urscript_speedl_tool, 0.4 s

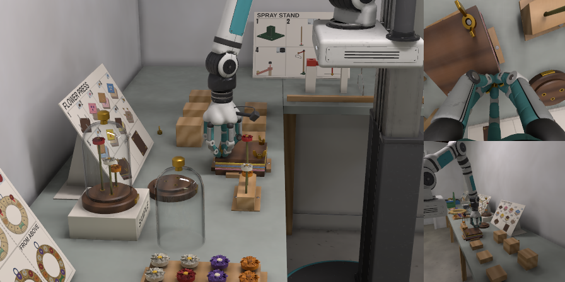R 19 660 1671, -1 100 0, -99 -1 -17, 12, tips 0 -12 144, 10 -5 145, 9 12 146, -9 13 146, -12 -6 145. Base. Camera 730, -1 35 94, 100 1 0

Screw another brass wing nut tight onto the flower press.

speedl(in_tool([0.003, 0.003, -0.002, 0.00, -0.01, 1.98]), a=5)
rq_move(255)
set_thumb([0.000, 0.000, 0.000])
set_index([0.000, 0.000, 0.000])
set_middle([0.000, 0.000, 0.000])
set_ring([0.000, 0.000, 0.000])
set_little([0.000, 0.000, 0.000])
set_base([0.000, 0.000, 0.000])
